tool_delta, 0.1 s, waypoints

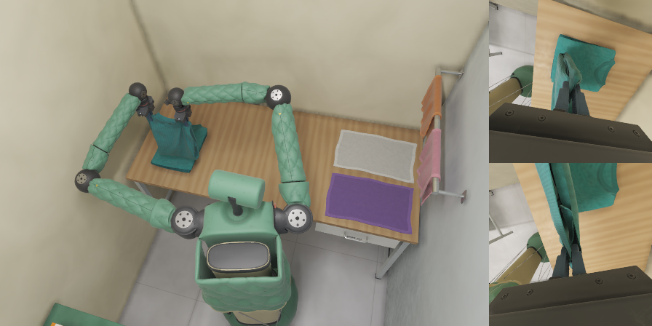R -455 1492 1221, 0 100 0, 24 0 97, 7. L -659 1491 1274, 0 100 0, 25 0 97, 8. Base. Camera 2698, -8 84 54, 100 10 0

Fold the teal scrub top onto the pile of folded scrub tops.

R500500500500501499498 L500499500500500500497 B500500500
